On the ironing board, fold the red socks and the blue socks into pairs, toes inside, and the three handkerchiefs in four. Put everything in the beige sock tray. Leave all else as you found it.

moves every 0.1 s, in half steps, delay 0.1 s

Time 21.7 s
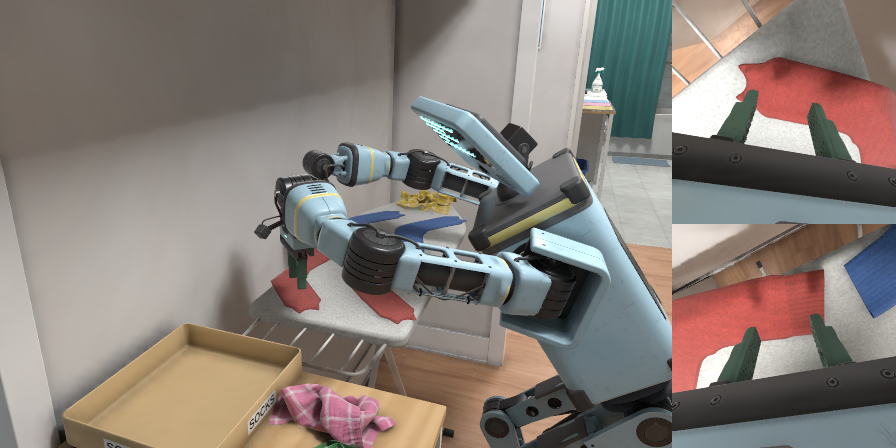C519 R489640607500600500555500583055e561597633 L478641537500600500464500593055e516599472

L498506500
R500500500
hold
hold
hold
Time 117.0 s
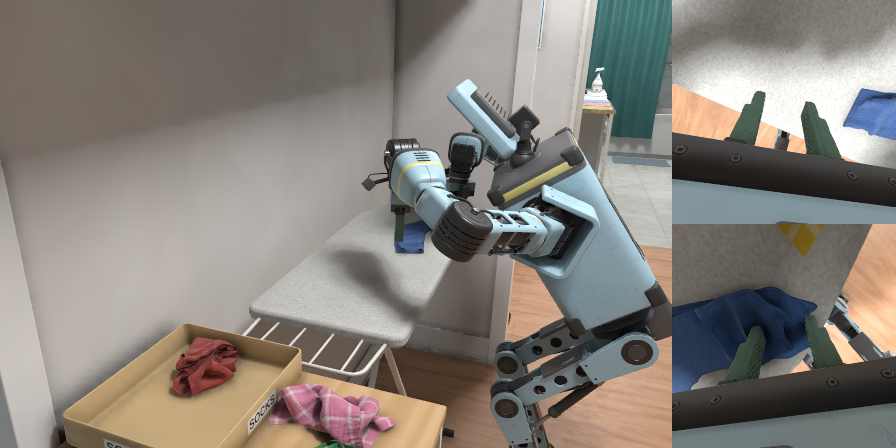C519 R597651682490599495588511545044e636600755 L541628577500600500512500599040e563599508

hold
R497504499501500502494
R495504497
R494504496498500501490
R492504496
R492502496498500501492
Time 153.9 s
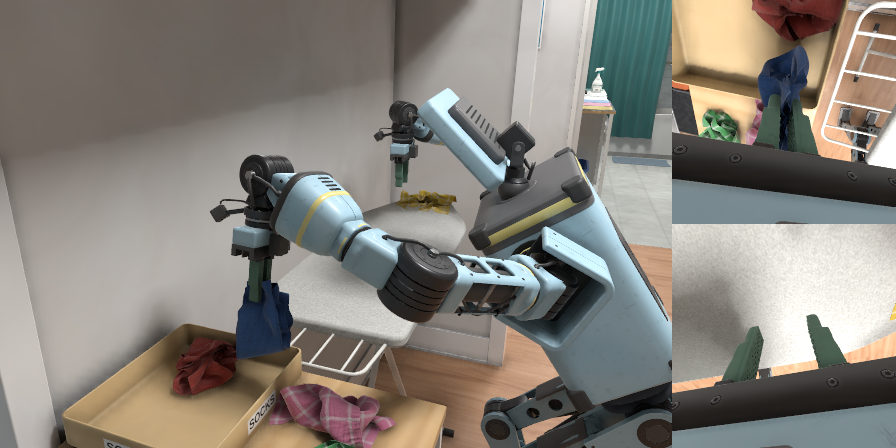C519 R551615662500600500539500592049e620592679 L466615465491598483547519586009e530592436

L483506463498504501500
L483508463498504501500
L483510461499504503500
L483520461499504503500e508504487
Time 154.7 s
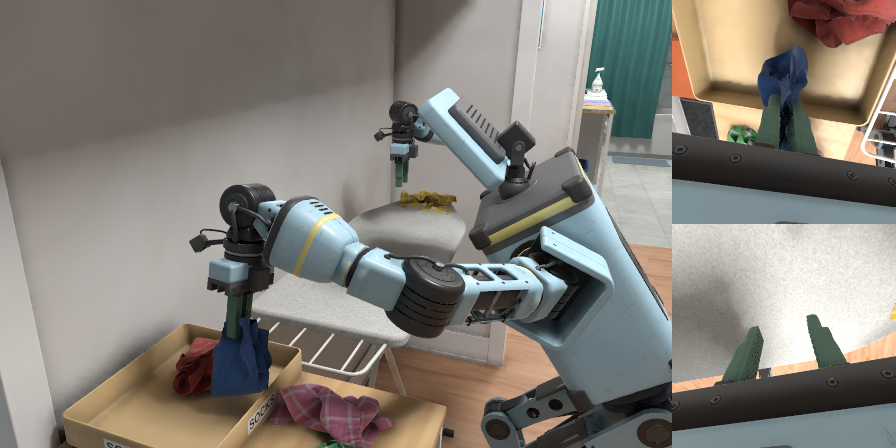C519 R551615662500600500539500592049e620592679 L459625448489598482552521583009e532596432

L505546515499502503500
L511540528
L516536535498500501500
L516532535
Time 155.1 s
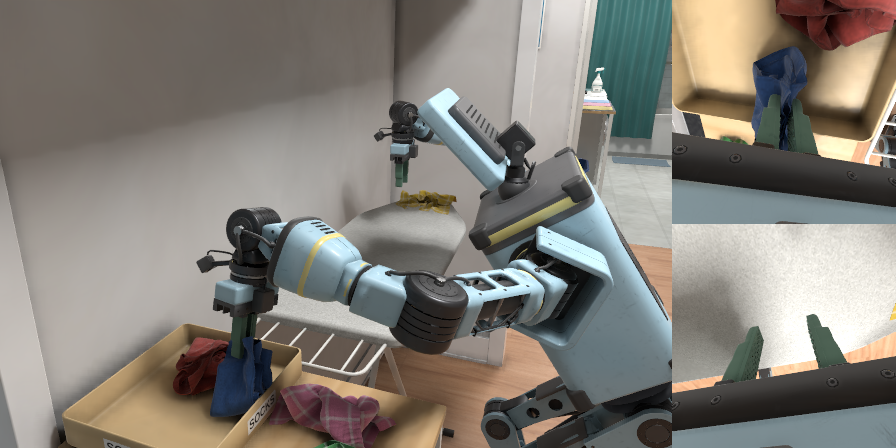C519 R551615662500600500539500592049e620592679 L460635452487597482553522582009e533601428

L514528535498500501500
L513524532
L512522530e502498499
L510520524e502498499
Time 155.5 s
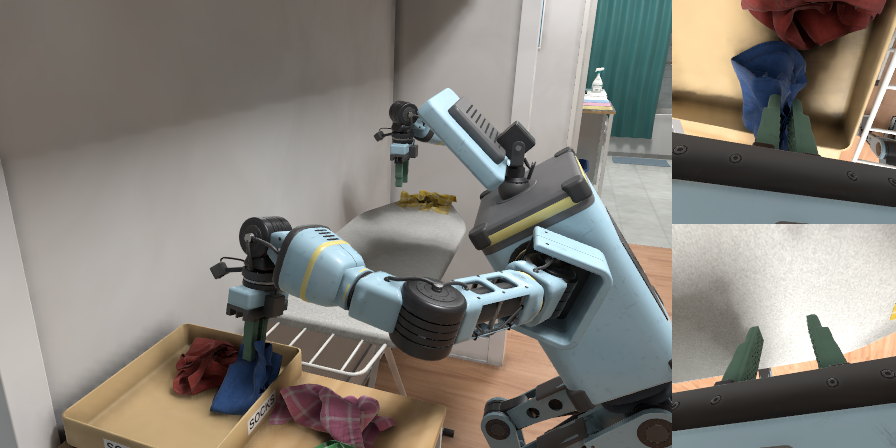C519 R551615662500600500539500592049e620592679 L463641459487597480553524581009e533603428

L510518522498500501500
L508520516
L507518515
L506516513
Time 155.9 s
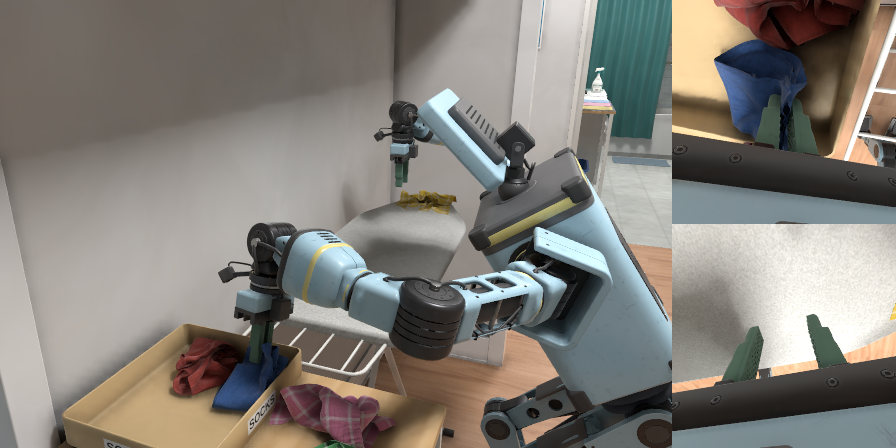C519 R551615662500600500539500592049e619592679 L465645464487597479553525581009e533603428

L506514511
L505512509
L504510507
L501506504
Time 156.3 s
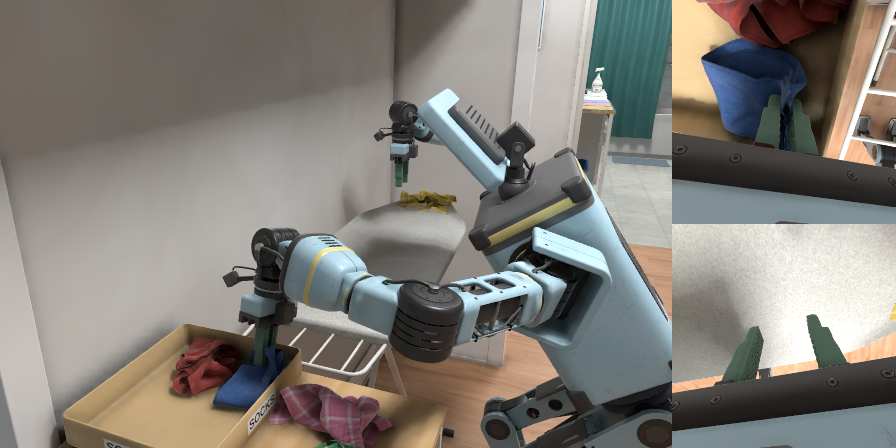C519 R551615662500600500539500592049e619592679 L467648466487597479553525581009e533605428

hold
hold
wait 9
L501502502509498495510
L501502504516498490519
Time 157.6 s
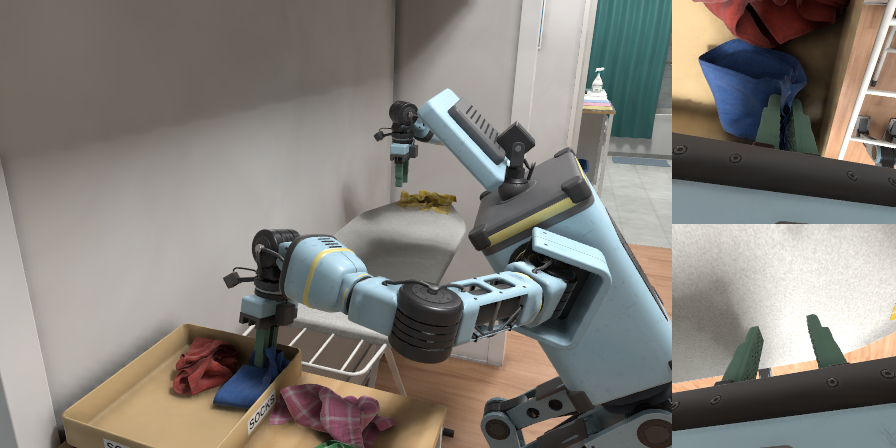C519 R551615662500600500539500592049e620592679 L467649466487597479553525581009e533605428

L501500504518498490500
L502498506518496490500
L503496508519496487500
L503494508519496487500
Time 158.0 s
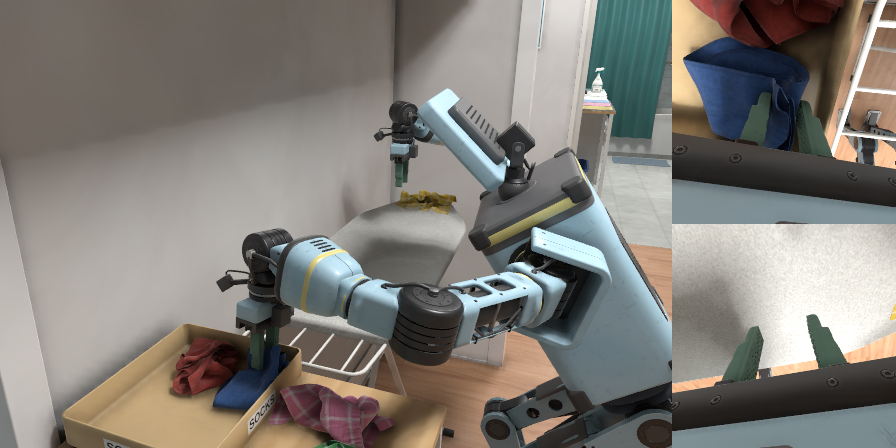C519 R551615662500600500539500592049e619592679 L467649467493599490553512584028e533606428

L503488508516496490500
L503480508513496494500
L503472509509496495500
L504466511505496496500
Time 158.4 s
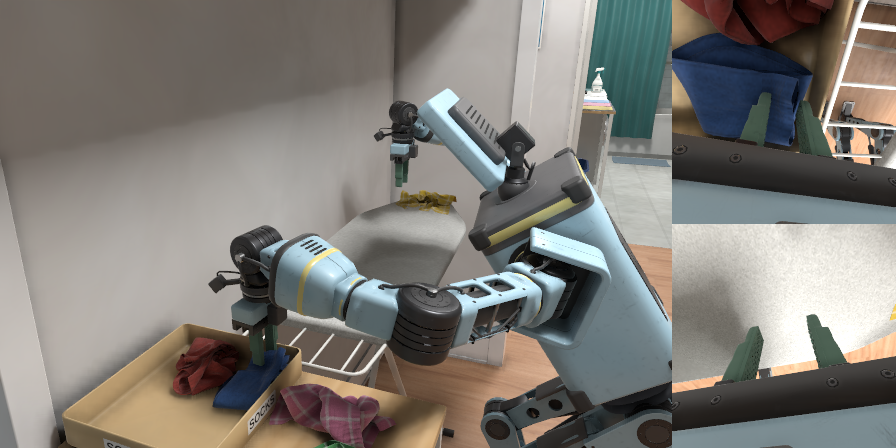C519 R551615662500600500539500592049e620592679 L467646469502600504550495587028e532606429

L502458512502496499500
L497452509500494500500e492476515
L485442505498492501500e489466525
L473436496496492501512
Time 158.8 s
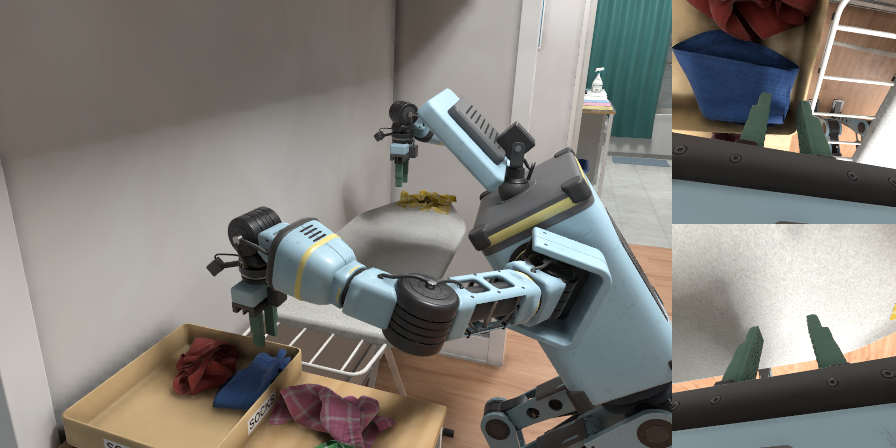C519 R551614662500600500539500592049e620592679 L467637471503600507547493588028e531602431

L456434489496492501500
L441436486495492504525
L439448489493494504500
L444460491492496503516
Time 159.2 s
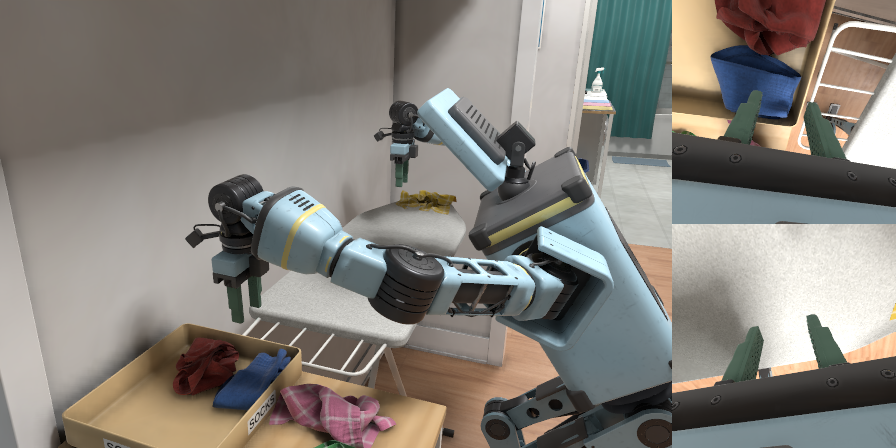C519 R551615662500600500539500592049e620592679 L458623469502600504541495591054e526594443

L453472492494496502500
L466482494
L482492496
hold
